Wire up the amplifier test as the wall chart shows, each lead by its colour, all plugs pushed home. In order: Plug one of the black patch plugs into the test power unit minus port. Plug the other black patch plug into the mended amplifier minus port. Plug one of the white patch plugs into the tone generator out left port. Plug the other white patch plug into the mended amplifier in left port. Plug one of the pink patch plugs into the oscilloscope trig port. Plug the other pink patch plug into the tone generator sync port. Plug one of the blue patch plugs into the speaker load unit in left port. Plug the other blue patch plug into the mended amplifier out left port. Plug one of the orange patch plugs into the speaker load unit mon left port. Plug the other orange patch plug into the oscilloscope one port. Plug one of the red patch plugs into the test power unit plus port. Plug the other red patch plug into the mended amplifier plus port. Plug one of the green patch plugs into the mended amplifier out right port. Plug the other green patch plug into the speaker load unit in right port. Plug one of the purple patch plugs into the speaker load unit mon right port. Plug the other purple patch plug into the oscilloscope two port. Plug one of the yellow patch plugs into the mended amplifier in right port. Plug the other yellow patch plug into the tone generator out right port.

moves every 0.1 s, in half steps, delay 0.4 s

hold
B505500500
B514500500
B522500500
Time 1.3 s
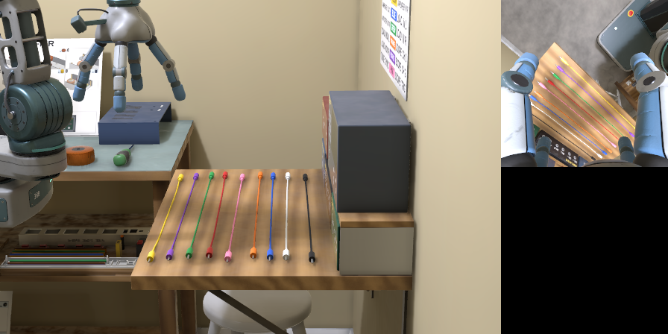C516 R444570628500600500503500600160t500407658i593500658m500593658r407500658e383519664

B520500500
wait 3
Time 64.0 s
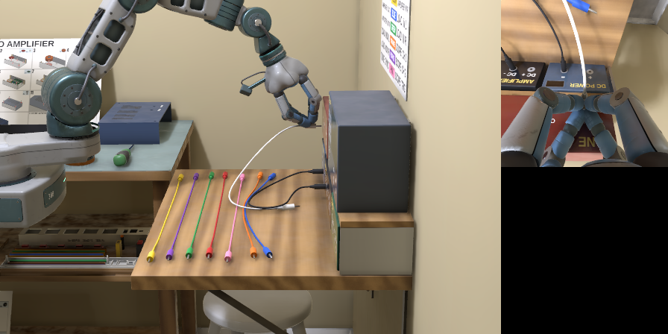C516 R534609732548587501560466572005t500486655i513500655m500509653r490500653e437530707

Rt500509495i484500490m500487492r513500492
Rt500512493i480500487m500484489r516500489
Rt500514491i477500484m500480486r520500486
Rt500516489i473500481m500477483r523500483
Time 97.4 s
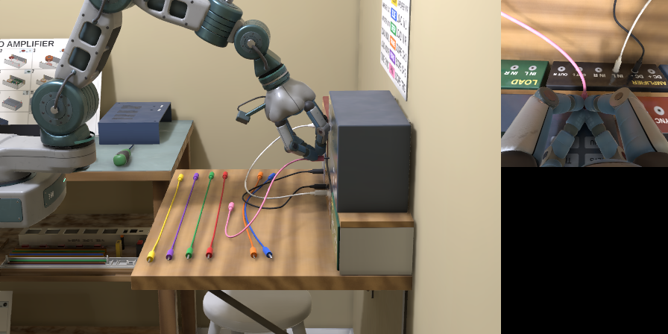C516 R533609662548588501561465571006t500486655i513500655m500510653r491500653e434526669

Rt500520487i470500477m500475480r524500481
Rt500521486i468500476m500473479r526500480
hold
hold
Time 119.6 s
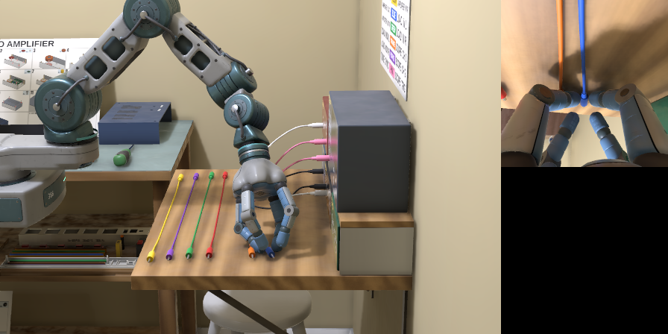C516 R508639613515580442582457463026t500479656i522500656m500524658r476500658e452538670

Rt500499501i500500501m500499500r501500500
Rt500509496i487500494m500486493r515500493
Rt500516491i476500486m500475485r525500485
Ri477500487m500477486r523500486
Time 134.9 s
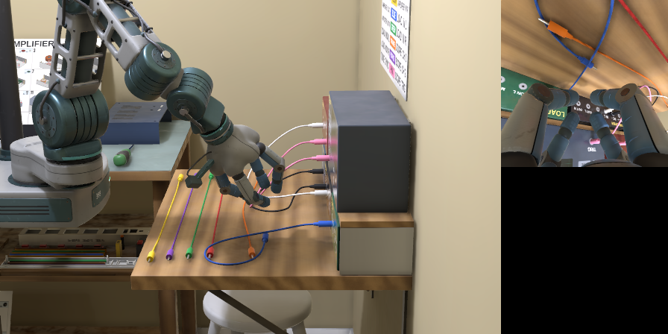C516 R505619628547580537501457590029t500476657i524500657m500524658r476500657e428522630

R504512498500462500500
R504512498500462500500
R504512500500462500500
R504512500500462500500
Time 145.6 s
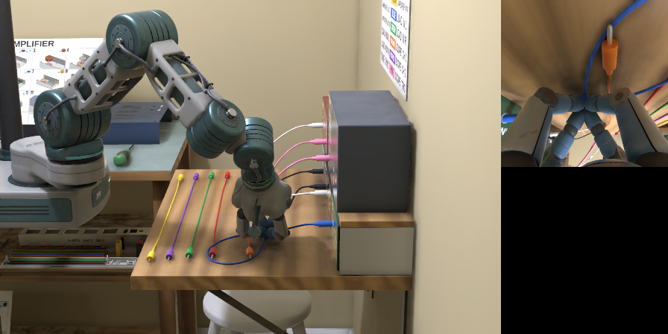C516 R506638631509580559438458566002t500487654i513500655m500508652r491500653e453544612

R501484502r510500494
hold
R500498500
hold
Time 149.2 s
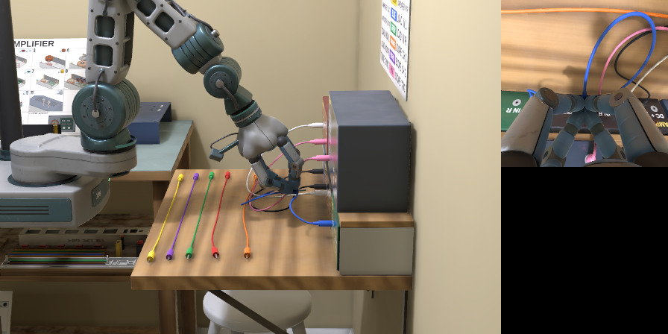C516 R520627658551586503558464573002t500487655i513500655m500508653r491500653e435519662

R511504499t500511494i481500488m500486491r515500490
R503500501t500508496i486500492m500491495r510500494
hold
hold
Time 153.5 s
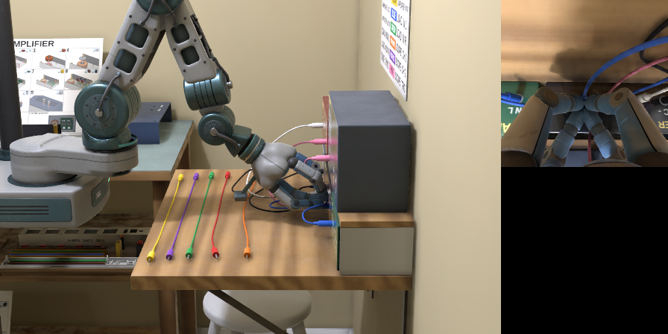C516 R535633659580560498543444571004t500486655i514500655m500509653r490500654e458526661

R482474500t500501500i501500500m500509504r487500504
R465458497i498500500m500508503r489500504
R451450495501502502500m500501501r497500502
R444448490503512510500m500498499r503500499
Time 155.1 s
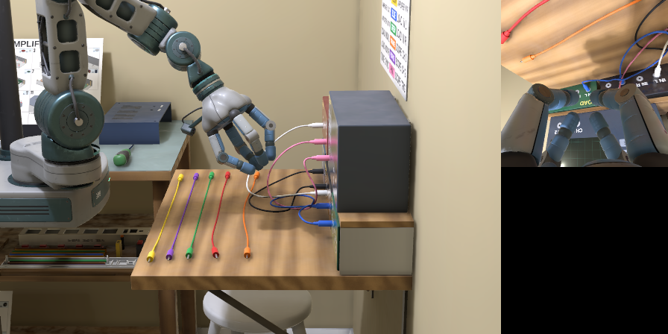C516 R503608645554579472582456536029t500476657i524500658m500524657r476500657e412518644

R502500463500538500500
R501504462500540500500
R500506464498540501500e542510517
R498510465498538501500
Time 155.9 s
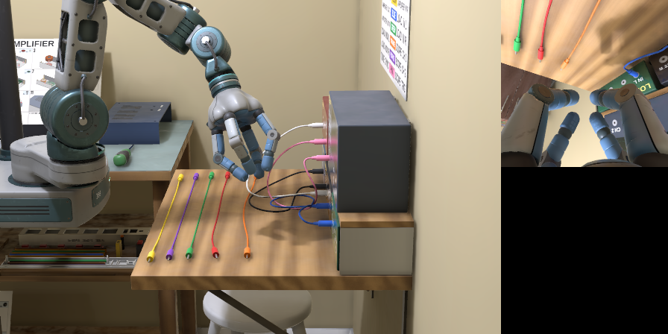C516 R500608630529580448589458485029t500476657i524500658m500524657r476500657e424519651

R491548460499538498500
R494552470500530500500
R496550478500520500500
R496534488500510500500
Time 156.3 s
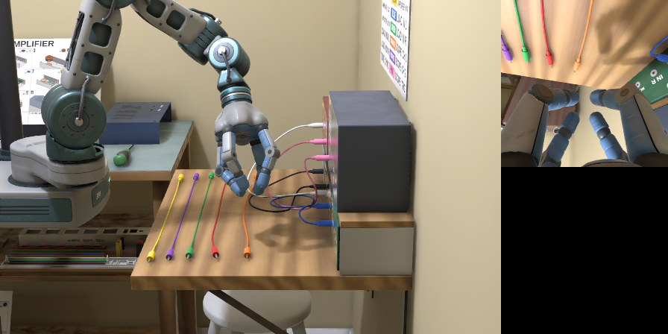C516 R499614621513580442581458460029t500476657i524500658m500524657r476500657e435522654

R498516496500504500500
hold
hold
R501522493500502500500
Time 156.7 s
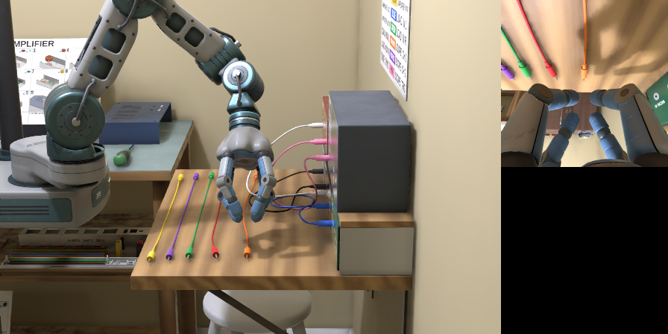C516 R497625615501580440572458445029t500476657i524500658m500524657r476500657e445527655

R500544487500506500500
R501550488
R500542496
R499530498
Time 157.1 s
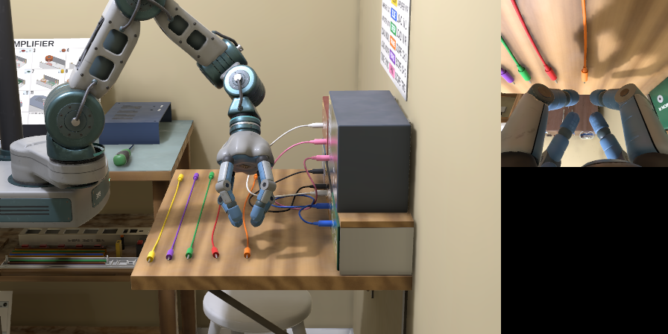C516 R497626614501580440571457444029t500476657i524500658m500524657r476500657e447528655

R500522500
R500516500
R500514500
R500510500
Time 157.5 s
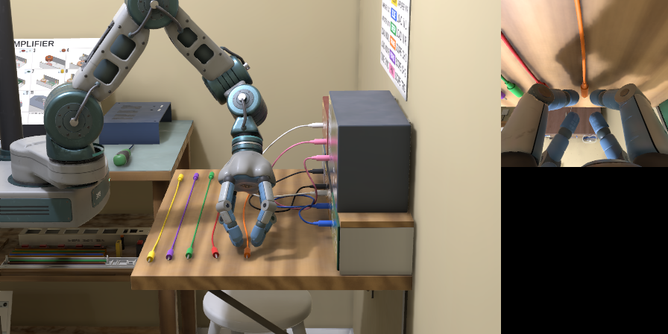C516 R497636612499580440570458442029t500476657i524500658m500524657r476500657e453532655

R500512500
Rt500503501i497500501m500495500r505500500
hold
Rt500502501i498500501m500495500
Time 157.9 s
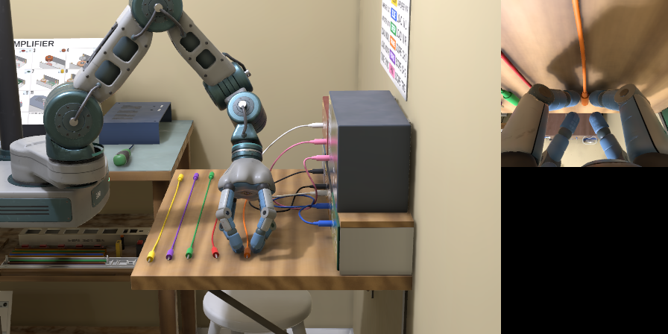C516 R497639612499580440569457442027t500478657i522500657m500524657r476500657e455534655

Rt500498501i502500501m500498500
Rt500507496i488500494m500486493r513500493
Rt500516491i475500485m500474484r526500484
Rt500520488i469500479m500470479r530500479
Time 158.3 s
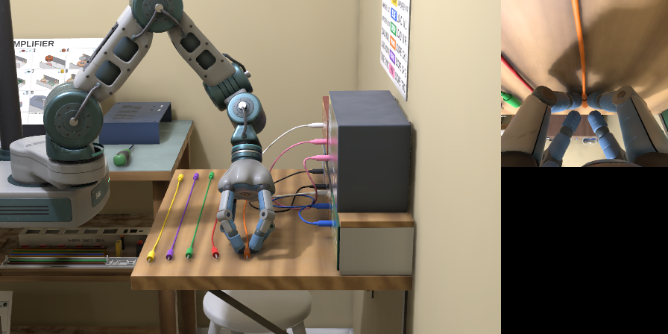C516 R497639613499580440569457442019t500482657i518500657m500520657r480500657e455534655

Rm500477484r523500484
Rt500521487i468500477m500475481r525500481
Rm500475481r525500481
Ri469500477r526500481
hold
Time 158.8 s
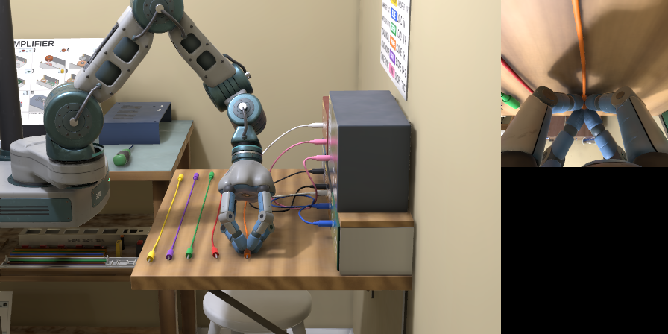C516 R497640613499580440570458442005t500485655i515500655m500509652r491500652e455534655

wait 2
R501498497
R501490497
R501478497t500518489i471500480m500477483r523500483
R500472500t500513494i479500487m500484490r516500490
R498468501t500507497i487500493m500492496r508500496
R500464500t500506497i488500493m500493496r507500496
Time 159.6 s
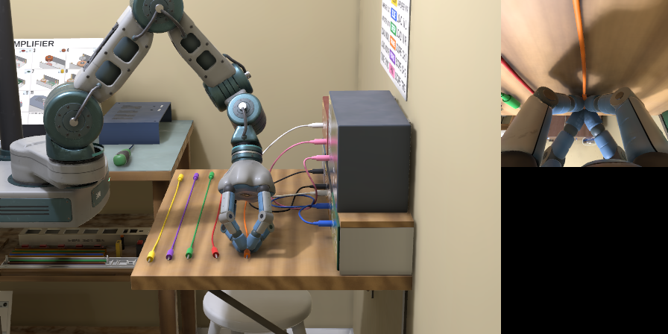C516 R497640613499580440570458442003t500487654i513500654m500508652r491500652e455534655

R500468500
R500480500
R500490500
hold
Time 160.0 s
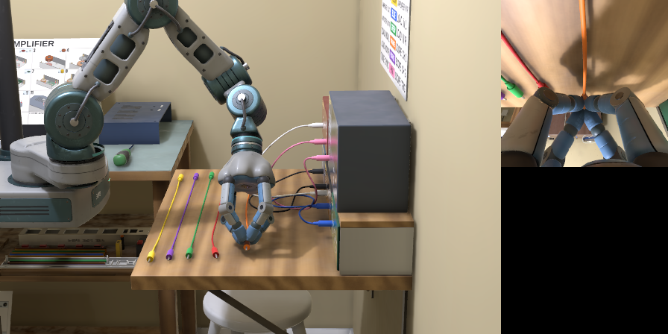C516 R497634612499580440570458442004t500486655i513500655m500509653r491500652e452531655

hold
hold
R500472496
R501444488
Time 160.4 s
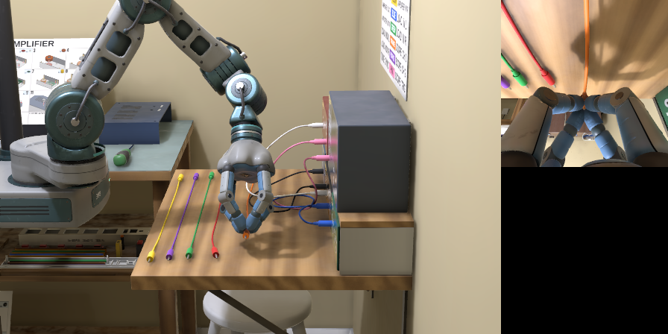C516 R497629612499580440570457442005t500486655i514500655m500510653r490500653e450529654

R498426470500494500500
R494424452500488500500t500510495i483500491m500488493r512500493
R489422434500486500500t500512493i480500488m500484490r516500490
R490418427498486501500t500515491i476500484m500481487r519500487
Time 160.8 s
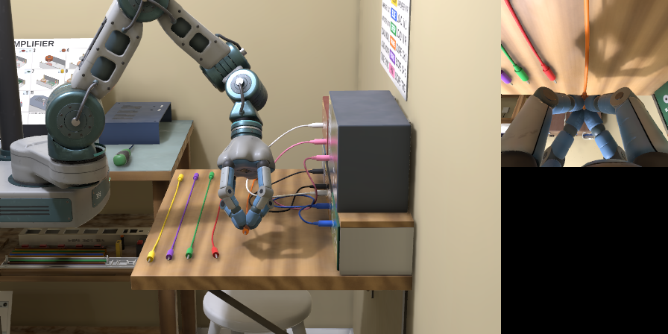C516 R497626612499580440570457442005t500486655i514500655m500510653r490500653e449528654

R492416426498484501500t500517489i473500481m500478484r522500484
R493414432497484499500t500519488i470500478m500475481r525500481e446490469
R493408445492488497500t500520487i469500476m500474480r526500480
R496400460485492496500
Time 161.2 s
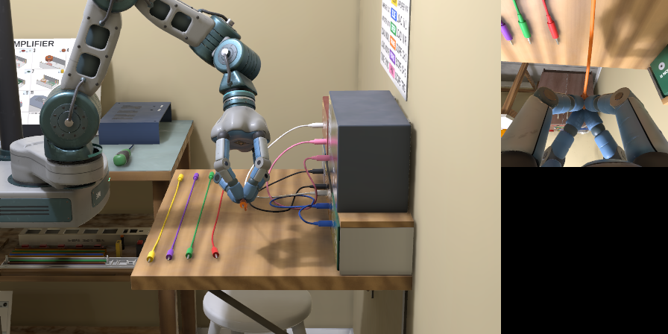C516 R496611603503580441574458447004t500486655i513500655m500509653r490500653e437523649

R500394478480494496500
R499392489478496496500
R499392494475498495500
R501392497475498495500
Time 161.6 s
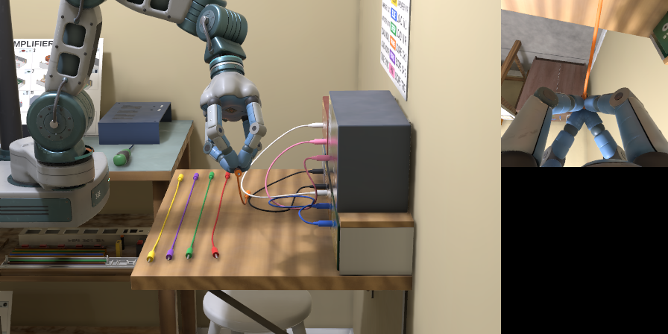C516 R494590588511578438579455457003t500486655i513500655m500508652r491500652e426521643

R501398497476498496500
R500408496479498497500
R501428497483498497500e508498525
R502450499487498497500e504498527
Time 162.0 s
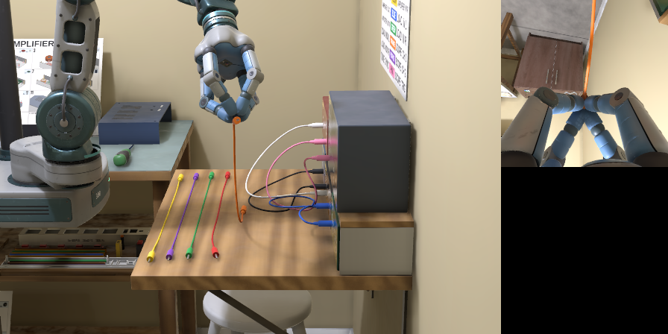C516 R494567585516567428578447468003t500486655i513500655m500508652r491500652e423519645

R504476503496498500500e502498517
R506498504504494503500t500518489i471500479m500477483r523500483e497498508
R509524509513486507500t500513492i479500486m500484489r516500489
R513544516521478510500t500508496i487500492m500492495r508500495e476500496
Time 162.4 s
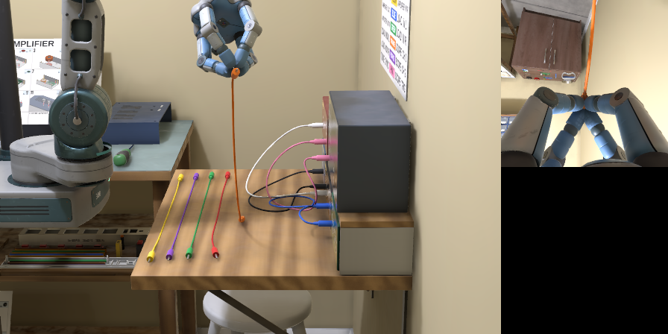C516 R494549584519558420578442477003t500486655i513500655m500508652r491500652e423519649

R514552515526474512500i486500492m500491495r509500495
R514554515528474511500t500511494i482500489m500487492r513500492
R514556515528474511500t500513493i478500486m500483489r517500489
R515558517528472511500t500516491i475500483m500480486r521500486
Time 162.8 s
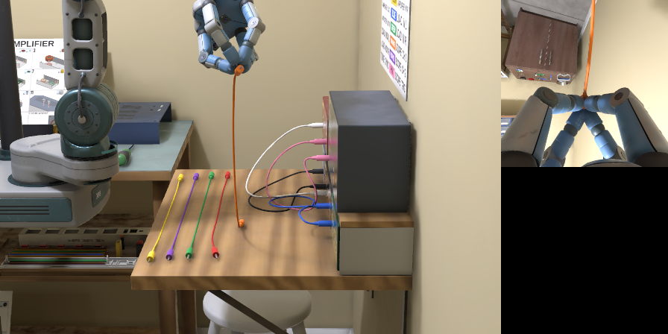C516 R496551585523562425581446480004t500486655i513500655m500509653r491500652e423518651

R517566521521468510500t500518489i472500480m500477483r523500483
R520574521512466505500t500520487i469500476m500474479r526500480
R521580528506462504500
R521584530505460502500m500474480
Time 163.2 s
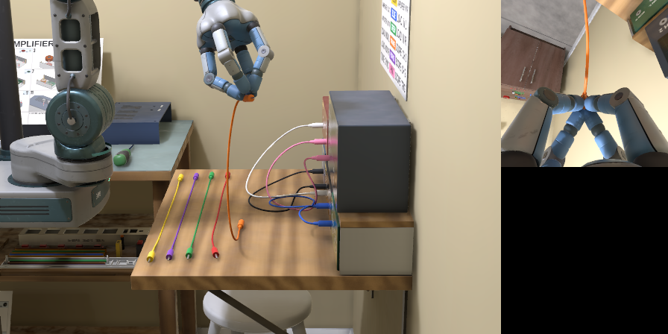C516 R499563589529577443589456486004t500486655i513500655m500509653r491500653e418518648

R521586530505460502500
R522586527505460502500
R522586527504460503500
R522586527504460503500
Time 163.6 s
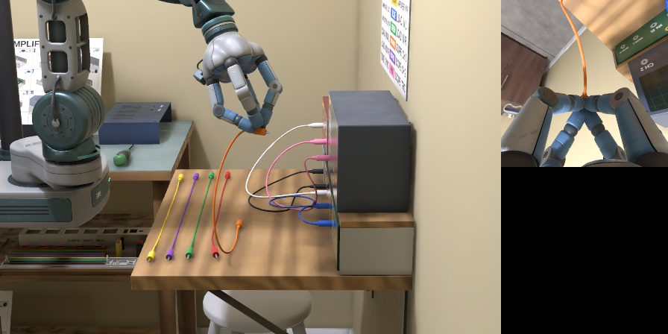C516 R503579594537582457592461505003t500486654i513500655m500508652r491500652e413518644

R523586529503460501500
R522586527503460501500
R522586527504460503500
R524584526504460503500
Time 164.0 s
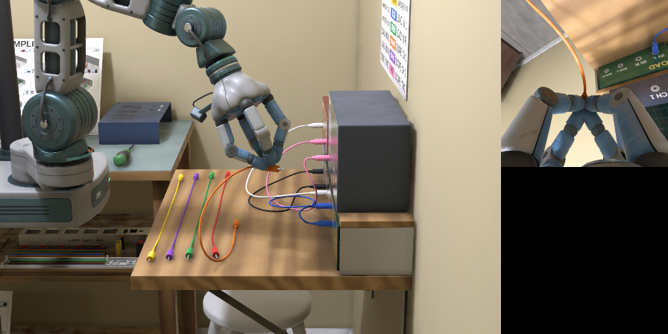C516 R508597600545584471588463530003t500486654i513500655m500508652r491500652e414518641

R525582523501460502500
R526576521501464502500
R530560516501474502500
R535544512500484500500
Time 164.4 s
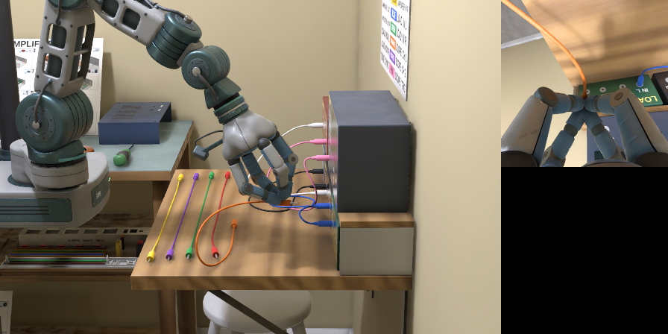C516 R513615606550586486577464553003t500486654i513500655m500508652r491500652e422520636

R537530506500492500500
R537522502
R525512501t500518489i471500479m500477483r523500483
R511504499t500513492i479500486m500484489r516500489
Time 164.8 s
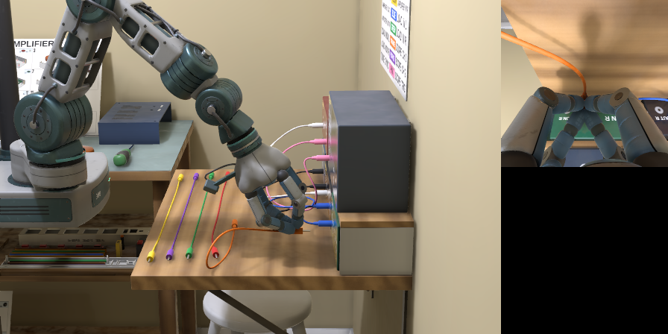C516 R520629610550587498564465569003t500486654i513500655m500508652r491500652e433526630

Rt500508496i487500492m500492495r508500495
Rt500507497i488500493m500493496r507500496
hold
hold
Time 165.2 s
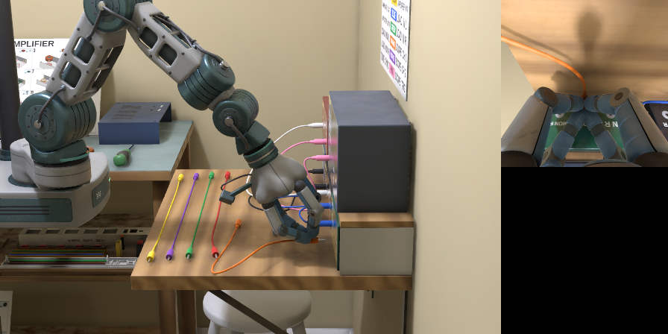C516 R526633611550587499562465570003t500486654i513500655m500508652r491500652e441530628

hold
hold
hold
hold
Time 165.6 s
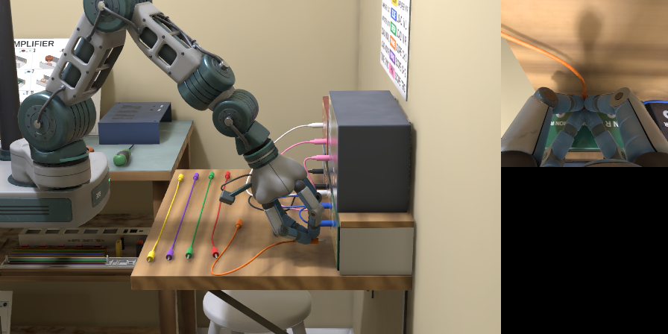C516 R526633610550587499562465570005t500486655i513500655m500510653r490500653e441530628

hold
hold
hold
R509500500501500502500
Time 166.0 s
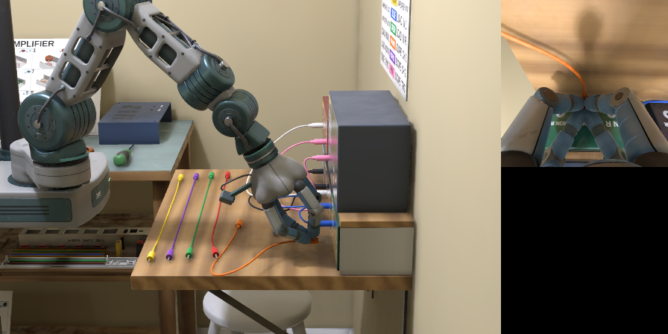C516 R526633610550587499562465570004t500486655i513500655m500510653r490500653e441530628

R516500501
R516500501501498502500
R512500501
R511500499
R509500500
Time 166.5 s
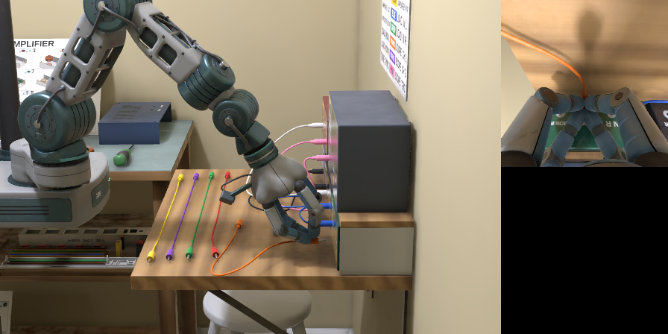C516 R526633610550587499562465570004t500486655i513500655m500510653r490500653e442530628

R509500500
R509498500
R509500500
R507500501
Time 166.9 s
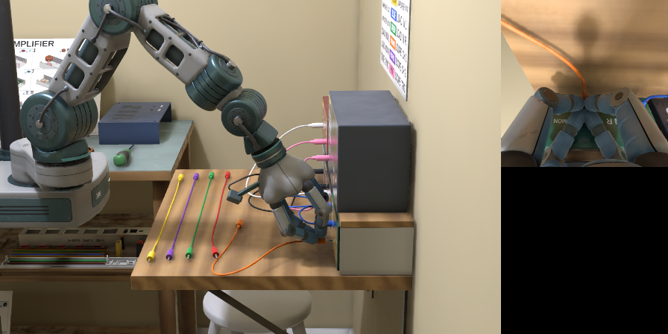C516 R529633610549587500562465570005t500486655i513500655m500510653r490500653e444531628

R507500501t500509495i483500490m500488493r512500493
Rt500512493i480500487m500484490r516500490
Rt500514491i476500484m500481487r519500487
Rt500517489i473500481m500478484r522500484
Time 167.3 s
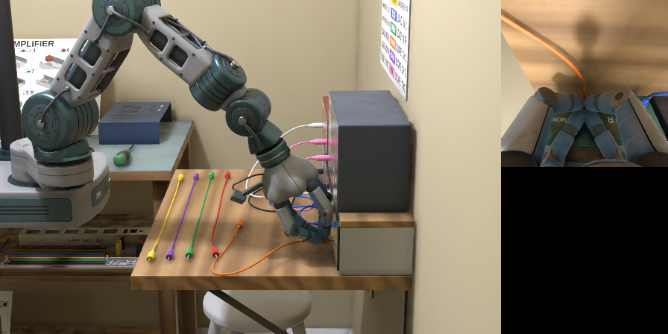C516 R531633610549587500562465570005t500486655i514500655m500510653r490500653e445532628

Rt500519487i470500477m500475481r525500481
R507496501t500520487i468500476m500474480r526500480
R512496501500500496500
R514496502500500487500
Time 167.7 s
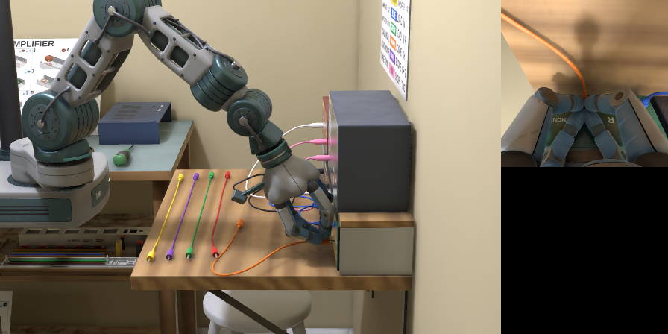C516 R531634610548588500562466570004t500486655i513500655m500509653r491500653e446532628

R512496501498500474500
R513494503498500465500
R515494504497500459500e480510483
R520496504499500458500e490516480
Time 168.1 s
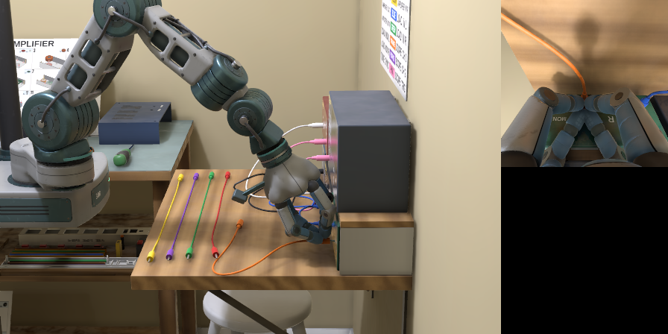C516 R532633610549587500562465570003t500486655i513500655m500508652r491500652e446532628

R521496501500500460500e501520479
R525494501499500467500
hold
hold
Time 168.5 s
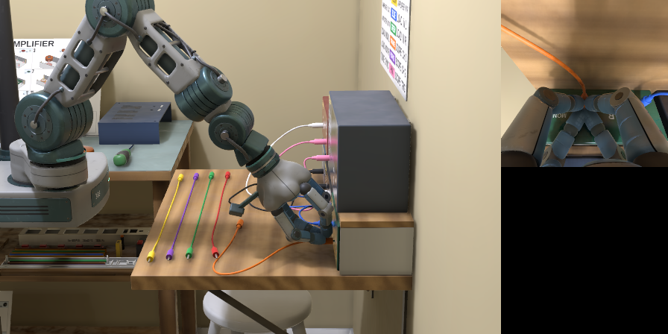C516 R533633610565576499554454570003t500486655i513500655m500508652r491500652e442532625

R518496500499498494500
hold
hold
R512498501i468500476r525500481
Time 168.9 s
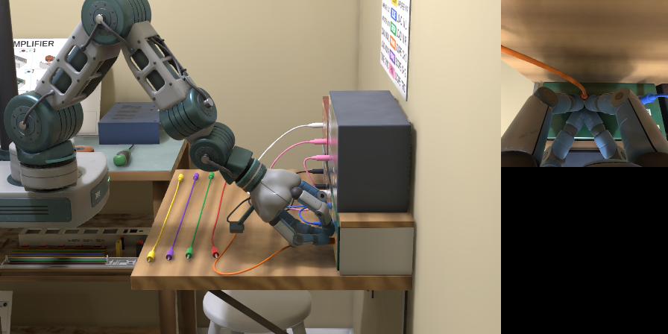C516 R533633610578562498545445570004t500486655i514500655m500508652r491500652e442535623

R506500499t500514492i477500484m500483488r517500488
R504500500t500501499i495500496m500501499r500500499
R500500500t500492503i508500502m500514505r487500505
R498500501t500490503i511500503m500515505r485500505
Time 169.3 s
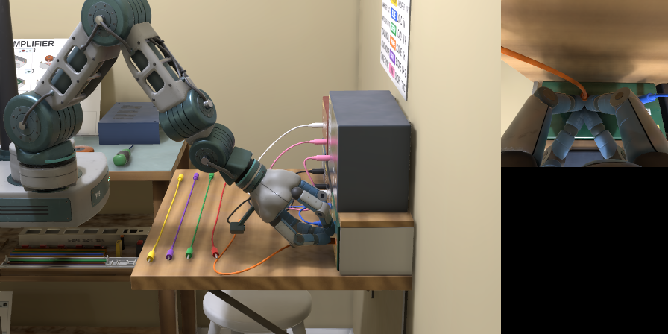C516 R534633610579562499544445571004t500486655i514500655m500508652r491500652e442535622

R496498502t500489503i512500503r487500505
R492488502t500493502i511500503m500512505r487500505
R483472502t500499500i504500501m500512504r488500505
R467458505500498500500i499500500m500510504r489500504
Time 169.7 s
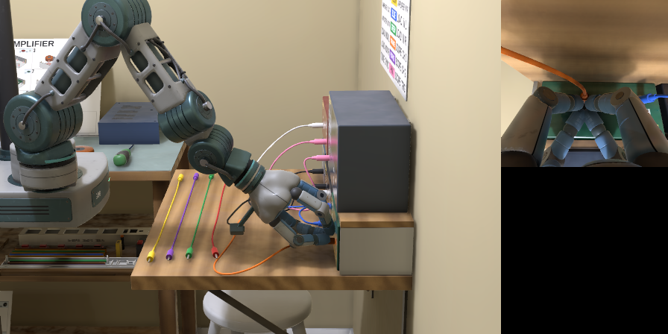C516 R533633610580561499543445571007t500485655i514500654m500511652r489500652e441535622

R456456511500496504500m500503501r495500501
R460466513499486512500t500501500m500498500r501500500
R471482514498474519500m500497499r504500499
R479492517497468521500m500497499
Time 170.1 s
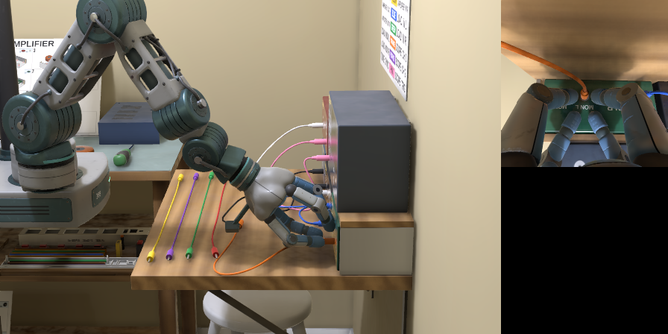C516 R531630610580560498543444571030t500474658i527500658m500523657r477500657e438533622

R480496519496466522500
R480496523496466524500
R479498524497466521500
R479498524497464517500
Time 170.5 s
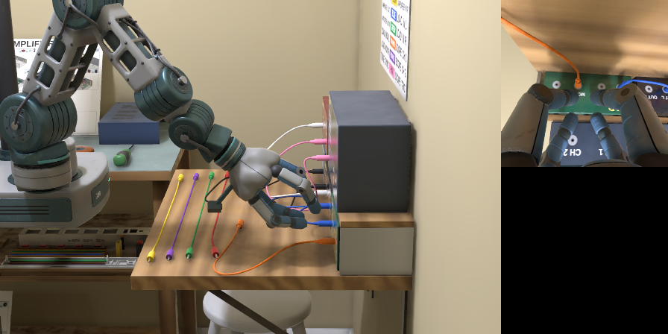C516 R523624613575566506540448576031t500476658i524500658m500525658r474500658e429528624

R475500526498462510500
R475500526500462504500
R473500527501462502500
R474498529500460500500
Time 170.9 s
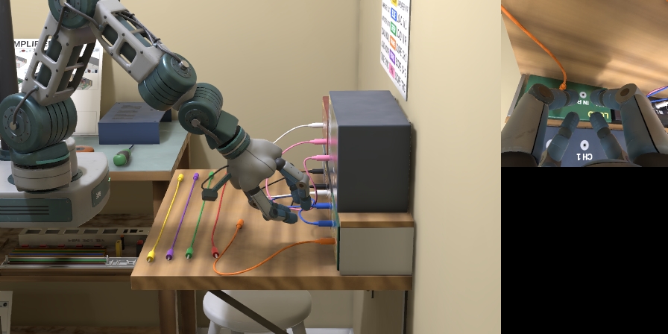C516 R518623618560577520528456585029t500476658i524500657m500524658r476500658e428527623

R475498530500460500500
R474500529502460499500
R474500529502460499500
R476500528500460500500
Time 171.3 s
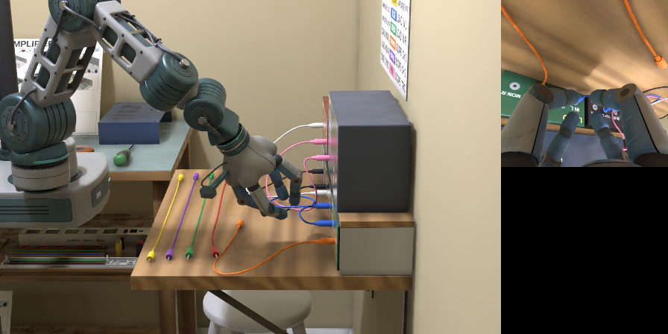C516 R512623624549580534506458590029t500476658i524500657m500524658r476500658e428529620

R476500528501460502500
R476498528501460502500
R474500529500462500500
R475500530500462500500
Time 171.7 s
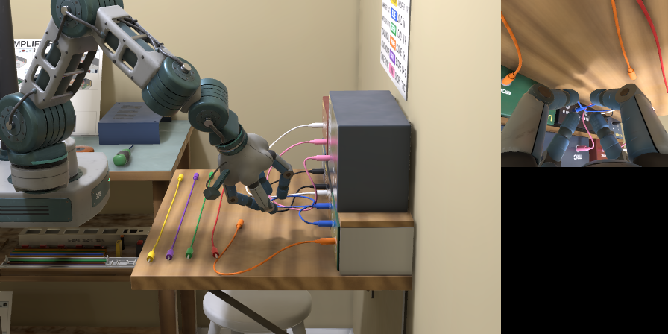C516 R507623631538580547479458588029t500476658i524500657m500524658r476500658e430531618

R475500530500460500500
R477500529501460502500
R477500529501462502500
R480512523500468500500
